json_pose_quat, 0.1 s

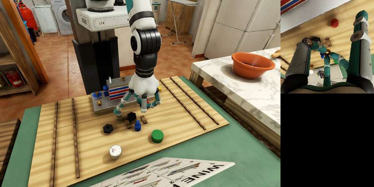R 601 -110 89, 0 0 -100, 100 1 0, 17, tips 0 -17 132, 101 -33 139, 10 13 133, -10 13 133, -101 -33 139. Base. Camera 914 -370 481, -61 48 -63, 60 80 3
{"arm": {"position": [0.601, -0.110, 0.089], "rotation": [0.001, 0.702, 0.712, 0.001], "gripper": 0.017, "thumb": [0.000, -0.017, 0.132], "index": [0.101, -0.033, 0.139], "middle": [0.010, 0.013, 0.133], "ring": [-0.010, 0.013, 0.133], "little": [-0.101, -0.033, 0.139]}, "base": [0.000, 0.000, 0.000]}

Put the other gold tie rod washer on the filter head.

{"arm": {"position": [0.575, -0.117, 0.133], "rotation": [-0.001, 0.705, 0.710, 0.000], "gripper": 0.002, "thumb": [0.000, -0.013, 0.130], "index": [0.102, -0.033, 0.139], "middle": [0.008, 0.010, 0.131], "ring": [-0.007, 0.010, 0.130], "little": [-0.101, -0.033, 0.140]}}
